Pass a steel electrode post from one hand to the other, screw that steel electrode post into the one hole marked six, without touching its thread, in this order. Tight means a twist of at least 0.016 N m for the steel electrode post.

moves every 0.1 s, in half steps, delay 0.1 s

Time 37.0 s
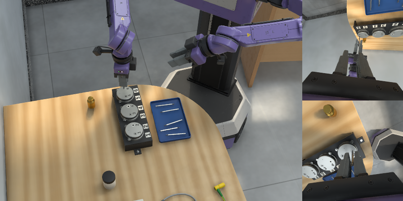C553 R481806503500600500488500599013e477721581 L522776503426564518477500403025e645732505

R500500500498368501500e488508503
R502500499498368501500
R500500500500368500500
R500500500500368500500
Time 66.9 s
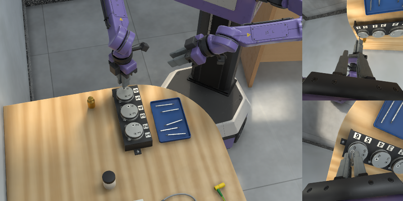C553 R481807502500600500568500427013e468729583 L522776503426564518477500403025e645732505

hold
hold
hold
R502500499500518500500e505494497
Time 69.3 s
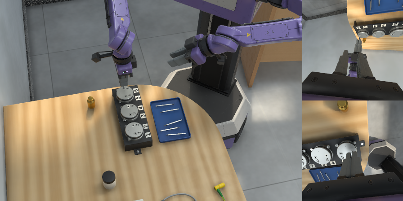C553 R481807503500600500487500599004e475723581 L522776503426564518477500403025e645732505

R502500499500632500500
R500500500499632498500
R500500500500632500500e522486494
R500500500500632500500
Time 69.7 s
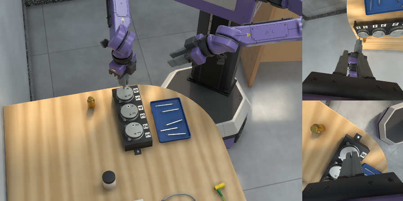C553 R481807503500600500565500576004e478720580 L522776503426564518477500403025e645732505

R500500500500632500500
R500500500500614500500
R500500500500572500500
hold
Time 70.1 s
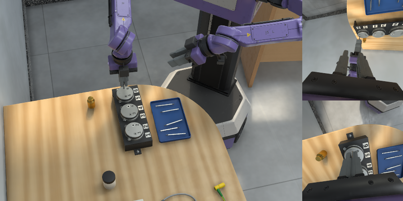C553 R481807503500600500600500505004e482718579 L522776503426564518477500403025e645732505

hold
hold
R500500500500500500510
R500500500500500500509
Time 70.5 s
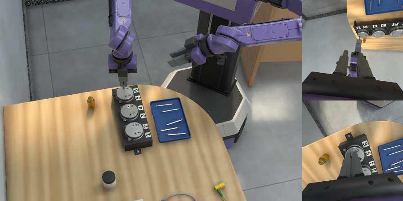C553 R481807503500600500600500502004e482717579 L522776503426564518477500403025e645732505

hold
hold
R500500500500496500500
R500500500500462500500
R500500500500418500500
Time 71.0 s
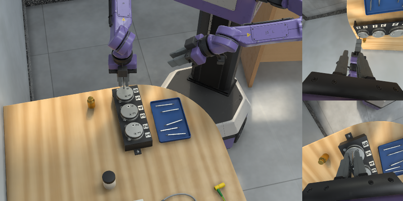C553 R481807502500600500600500504013e482718579 L522776503426564518477500403025e645732505

R500500500500384500500
R500500500500370500500e484510503
R500500500500368500500
R500500500500368500500
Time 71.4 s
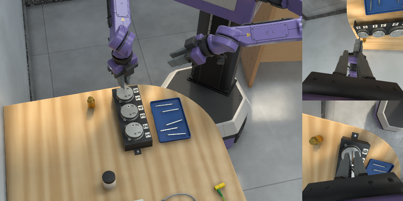C553 R481807502500600500573500568013e479719580 L522776503426564518477500403025e645732505

R501500502500368500500
R500500500500368500500
R500500500500368500500
R500500500500368500500
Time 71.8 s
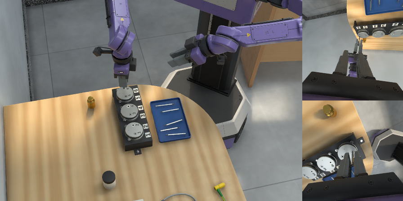C553 R481807502500600500499500600013e476722581 L522776503426564518477500403025e645732505

R500500500500368500500e490508503
R500498500500368500500
R500500500500368500500
R500500500500368500500
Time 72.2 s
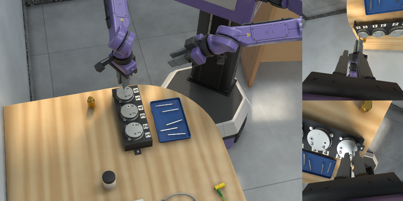C553 R481807502500600500425500566013e474724581 L522776503426564518477500403025e645732505

R500500500500368500500
R500500500499368498500
R501500502499368498500e493506504
R500500500500368500500
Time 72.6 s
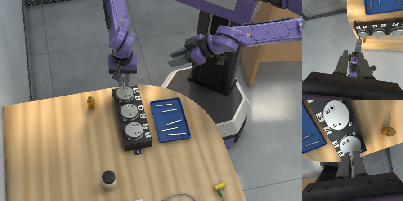C553 R481807502500600500401500488013e471726582 L522776503426564518477500403025e645732505

R500500500500368500500
R500500500500368500500
R500500500500368500500
R500500500500368500500
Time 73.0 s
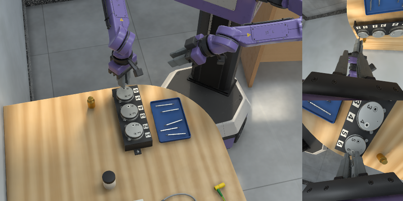C553 R481807502500600500442500419013e470727582 L522776503426564518477500403025e645732505

R500500500500368500500
R500500500499368498500
R500500500500368500500e498502501
R501500502500370500500
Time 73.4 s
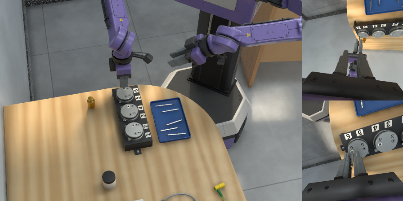C553 R481807502500600500522500402013e469729582 L522776503426564518477500403025e645732505

R501498502500404500500
R500498500500450500500
hold
R500500500500498500487
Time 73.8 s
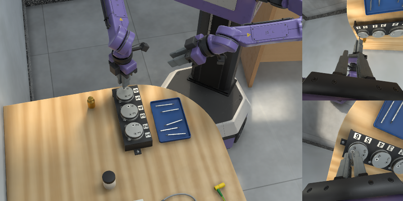C553 R481807502500600500568500427013e469729583 L522776503426564518477500403025e645732505

hold
hold
hold
R502500499500504500500
R502500499500538500500
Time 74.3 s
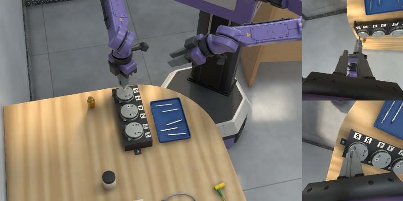C553 R481807503500600500568500427004e469729583 L522776503426564518477500403025e645732505

R502500499500582500500
R500500500500618500500
R500500500500630500500
R502500499500632500500e507490501
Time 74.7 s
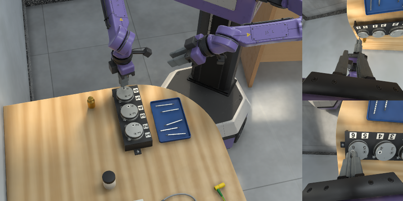C553 R481807503500600500533500406004e469729582 L522776503426564518477500403025e645732505

R502500499500632500500
R502500499500632500500
R502500499500632500500
R502500499500632500500
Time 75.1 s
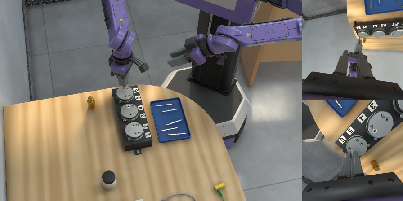C553 R481807503500600500443500418004e470727582 L522776503426564518477500403025e645732505

R502500499500632500500e508490498
R502500499500632500500
R502500499500632500500
R500500500500632500500
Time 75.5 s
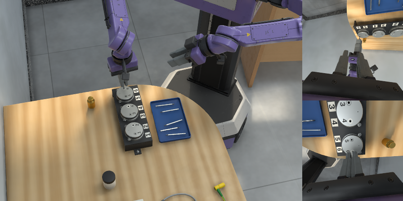C553 R481807503500600500403500477004e471726582 L522776503426564518477500403025e645732505

R500500500500632500500
R500500500500632500500e513488498
R502500499500632500500
R502500499500632500500
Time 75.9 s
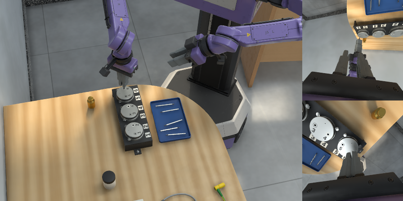C553 R481807503500600500418500557004e472725582 L522776503426564518477500403025e645732505

R502500499500632500500
R500500500500632500500
R500500500500632500500e517486494
R500500500500632500500
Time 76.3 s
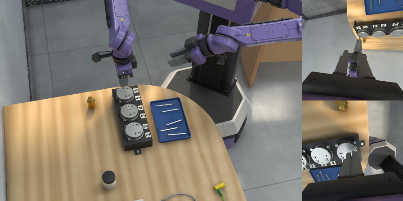C553 R481807503500600500487500599004e475723581 L522776503426564518477500403025e645732505

R500500500500632500500
R500500500500632500500
R500500500502632499500
R500500500502632499500
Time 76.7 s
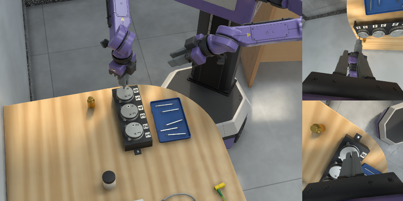C553 R481807503500600500565500576004e478720580 L522776503426564518477500403025e645732505

R500500500500630500500e525484492
R500500500500596500500
R500500500500550500500
hold
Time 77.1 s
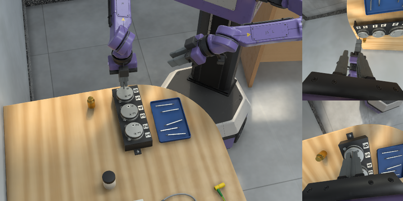C553 R481807503500600500600500504004e482718579 L522776503426564518477500403025e645732505

hold
hold
R500500500500500500510
R500500500500500500509
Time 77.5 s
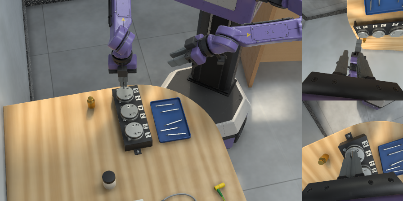C553 R481807503500600500600500502004e482718579 L522776503426564518477500403025e645732505

hold
hold
R500500500500482500500
R500500500500440500500
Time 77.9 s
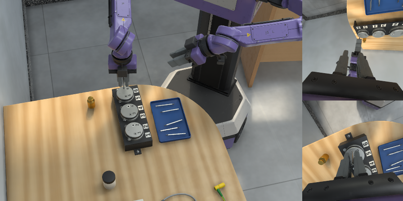C553 R481807502500600500600500502013e482718579 L522776503426564518477500403025e645732505

R500500500500398500500
R500500500500374500500
R500500500500368500500
R500500500500368500500
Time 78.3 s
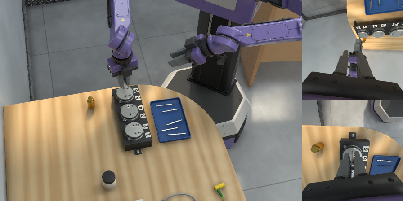C553 R481807502500600500586500551013e479719580 L522776503426564518477500403025e645732505

R501500502500368500500
R500500500500368500500e488510503
R500500500500368500500
R500500500500368500500
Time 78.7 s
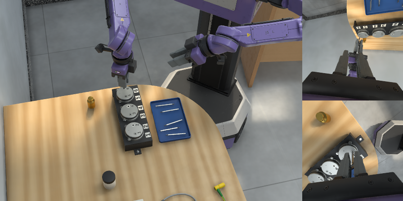C553 R481807502500600500509500600013e475723581 L522776503426564518477500403025e645732505

R500500500498368501500
R500500500498368501500
R501500502500368500500
R501500502500368500500e494506501
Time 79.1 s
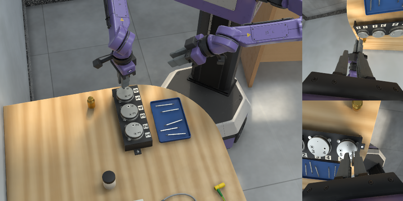C553 R481807502500600500432500573013e473725582 L522776503426564518477500403025e645732505

R500498500500368500500
R500498500500368500500
R500500500500368500500
R500500500500368500500
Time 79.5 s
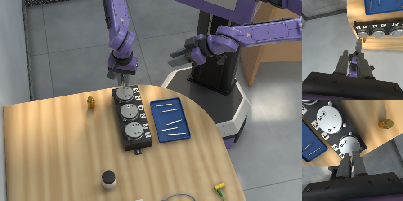C553 R481807502500600500400500509013e472725582 L522776503426564518477500403025e645732505

R500500500500368500500
R500500500500368500500
R500500500500368500500
R500500500500368500500e497504499
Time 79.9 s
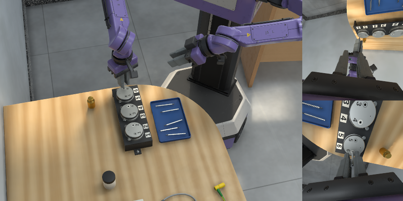C553 R481807502500600500434500425013e470728582 L522776503426564518477500403025e645732505

R500500500500368500500
R500500500500368500500
R500500500502368499500
R500500500500368500500
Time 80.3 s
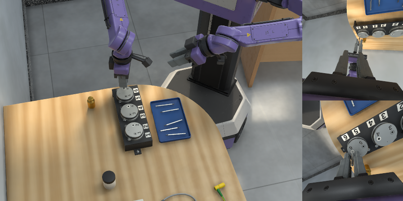C553 R481807502500600500512500401013e469729582 L522776503426564518477500403025e645732505

R500500500500384500500
R501500502500428500500
hold
R500500500500494500500
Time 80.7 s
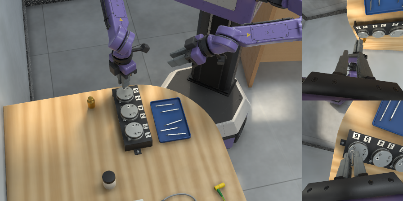C553 R481807502500600500566500425013e468730583 L522776503426564518477500403025e645732505

R500500500500500500487
hold
hold
hold
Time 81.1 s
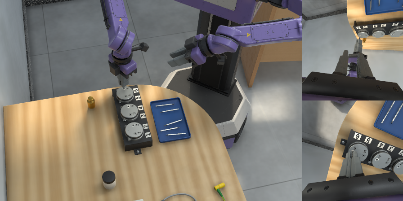C553 R481807503500600500568500427004e468730583 L522776503426564518477500403025e645732505

R502500499500516500500
R502500499500560500500
R502500499500602500500e508490498
R500500500500626500500
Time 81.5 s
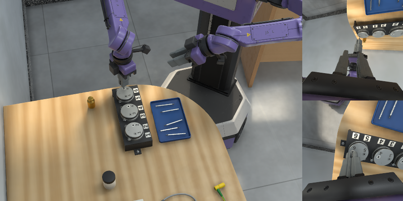C553 R481807503500600500542500409004e469729582 L522776503426564518477500403025e645732505

R500500500500630500500
R500500500500632500500
R500500500500632500500
R500500500500632500500
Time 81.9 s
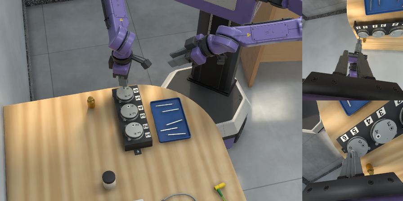C553 R481807503500600500471500404004e470728582 L522776503426564518477500403025e645732505

R502500499500632500500
R502500499500632500500e508490498
R502500499500632500500
R500500500500632500500
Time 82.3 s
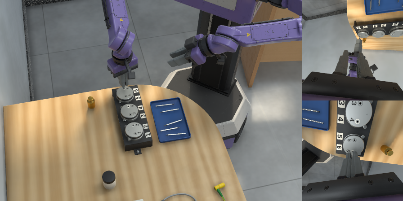C553 R481807503500600500406500467004e471727582 L522776503426564518477500403025e645732505

R500500500500632500500
R500500500500632500500
R500500500500632500500e513488496
R502500499500632500500
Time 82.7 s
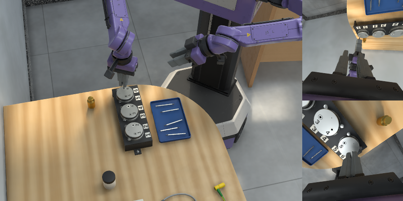C553 R481807503500600500408500538004e471726582 L522776503426564518477500403025e645732505

R502500499500632500500
R502500499500632500500
R502500499500632500500
R502500499500632500500
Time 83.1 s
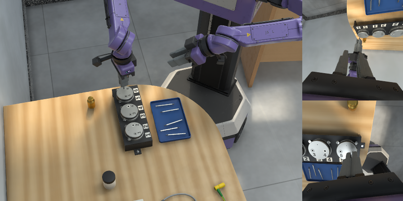C553 R481807503500600500467500594004e474724581 L522776503426564518477500403025e645732505

R502500499500634500500e515488495
R502500499500632500500
R502500499499632498500
R502500499499632498500e520486495
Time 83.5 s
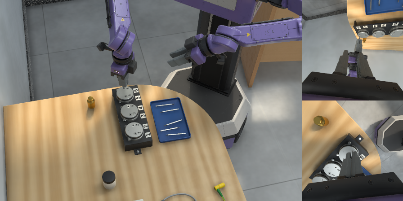C553 R481807503499600500548500588004e476721581 L522776503426564518477500403025e645732505

R502500499499632498500
R502500499502632499500
R500500500500614500500
R500500500500572500500
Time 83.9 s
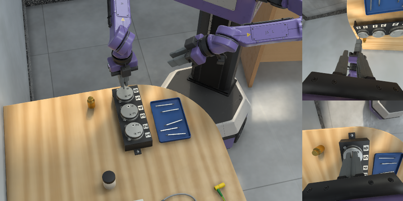C553 R481807503500600500599500515004e481719580 L522776503426564518477500403025e645732505

R500500500500530500500
hold
hold
R502500499500500500510
R502500499500500500509
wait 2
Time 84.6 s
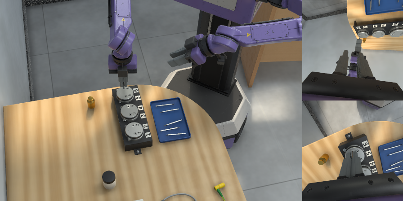C553 R481807503500600500600500502004e481718579 L522776503426564518477500403025e645732505

hold
hold
R500500500500498500500
R498500501500464500500
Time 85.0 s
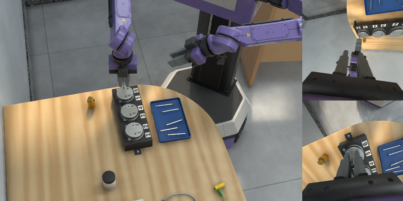C553 R481807502500600500600500502013e481718579 L522776503426564518477500403025e645732505

R498500501500422500500
R500500500500388500500
R500500500500378500500
R500498500500374500500e486510503
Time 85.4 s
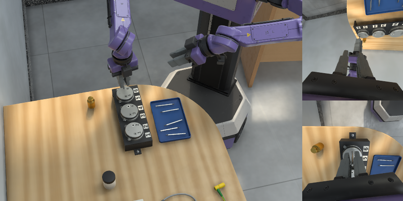C553 R481807502500600500587500549013e479720580 L522776503426564518477500403025e645732505

R500500500500374500500
R501500502500374500500
R500500500500374500500
R498500501500374500500
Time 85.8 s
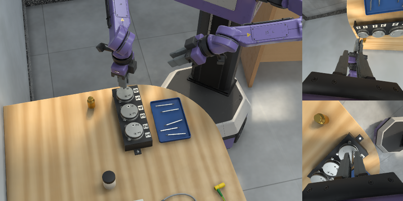C553 R481807502500600500526500597013e476722581 L522776503426564518477500403025e645732505

R500500500500374500500
R500498500498376501500
R500500500498376501500e495504503
R500500500500374500500
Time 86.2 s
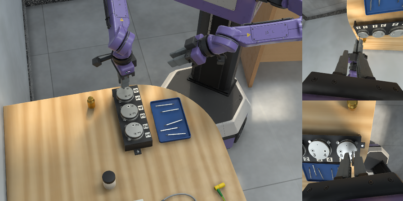C553 R481807502500600500449500586013e473724581 L522776503426564518477500403025e645732505

R500500500500374500500
R501500502500374500500
R500500500500374500500
R500500500500374500500
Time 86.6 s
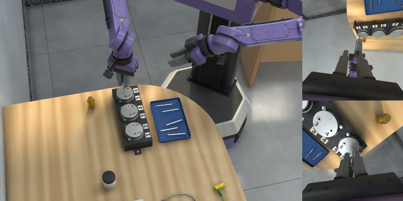C553 R481807502500600500403500524013e472725582 L522776503426564518477500403025e645732505

R500500500500374500500
R500500500500374500500
R500500500500378500500
R500500500500410500500
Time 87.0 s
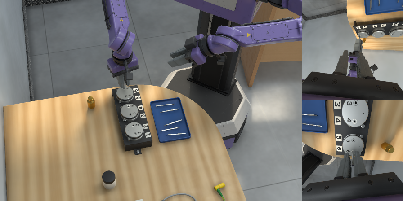C553 R481807502500600500415500447013e470727582 L522776503426564518477500403025e645732505

hold
R501500502500486500500
R501498502500498500487
R500498500
